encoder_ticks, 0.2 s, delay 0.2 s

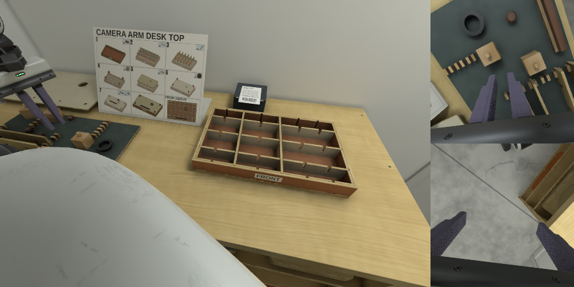R joints 126 82 -106 122 -75 104 -106, 335 -368 161, 0 0 -100, 53 85 0, 128. L joints 79 122 -78 88 96 -94 68, 140 692 103, -1 -2 -100, -98 -19 1, 20. Torso joints 348. Base. Head 41 46. Camera 130 53 458, 52 46 -72, 66 -75 0
3477,2982,844,3440,1190,3226,837,128,2946,3440,1160,3048,3145,982,2817,20,348,0,0,2048,2518,2571

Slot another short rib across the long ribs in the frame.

3477,2982,844,3441,1190,3226,837,128,2924,3392,1148,2745,3133,990,2728,20,348,0,0,2048,2518,2571
